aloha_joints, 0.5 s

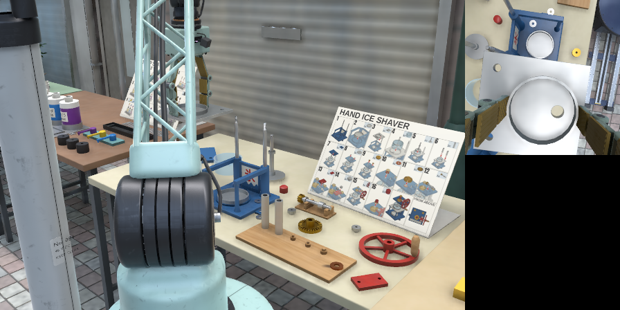R joints 44 35 86 1 58 -45, 633 -583 301, 2 1 -100, 0 100 1, 115. Torso joints 31. Base. Camera -507 412 686, 65 -68 -35, -73 -69 -3
[0.775, 0.612, 1.505, 0.022, 1.015, -0.790, 0.65, 0.031, 0.000, 0.000, 0.000]

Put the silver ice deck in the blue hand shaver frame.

[0.895, 0.514, 1.632, 0.009, 0.995, -0.902, 0.60, 0.031, 0.000, 0.000, 0.000]
